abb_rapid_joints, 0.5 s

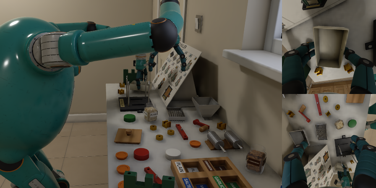R joints 105 68 -59 100 -78 104 85, 489 -207 1045, 0 0 -100, -89 45 0, 115, tips 0 -67 146, 12 65 147, -12 65 147. L joints 100 52 -81 83 -92 81 -82, 577 175 863, 6 6 -100, -70 -71 -8, 66, tips 0 43 145, 12 -40 146, -12 -40 146. Torso joints 434. Base. Camera -103 -1102 1284, 45 84 -32, 89 -46 2
T_ROB_R: MoveAbsJ [104.8,67.9,-59.5,100.0,-78.0,103.9,85.4], vmax, fine, tool0;
T_ROB_R: g_MoveTo 115.0;
T_ROB_R: Set_thumb [0.0,-66.8,146.0];
T_ROB_R: Set_index [11.5,65.3,147.2];
T_ROB_R: Set_middle [-11.5,65.3,147.2];
T_ROB_L: MoveAbsJ [100.1,52.4,-80.7,83.0,-92.3,81.3,-81.6], vmax, fine, tool0;
T_ROB_L: g_MoveTo 65.7;
T_ROB_L: Set_thumb [0.0,43.1,145.5];
T_ROB_L: Set_index [11.5,-39.7,146.5];
T_ROB_L: Set_middle [-11.5,-39.6,146.4];
Set_torso [433.9];
Set_base [0.0,0.0,0.0];

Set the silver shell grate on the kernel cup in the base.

T_ROB_R: MoveAbsJ [96.2,63.1,-66.9,94.7,-87.6,91.7,80.1], vmax, fine, tool0;
T_ROB_R: g_MoveTo 95.1;
T_ROB_R: Set_thumb [0.0,-57.2,145.8];
T_ROB_R: Set_index [11.5,53.4,146.7];
T_ROB_R: Set_middle [-11.5,53.4,146.7];
T_ROB_L: MoveAbsJ [109.3,53.1,-77.0,85.2,-85.2,91.8,-71.8], vmax, fine, tool0;
T_ROB_L: g_MoveTo 51.0;
T_ROB_L: Set_thumb [0.0,8.7,136.7];
T_ROB_L: Set_index [11.5,-11.7,140.5];
T_ROB_L: Set_middle [-11.5,-11.6,140.5];
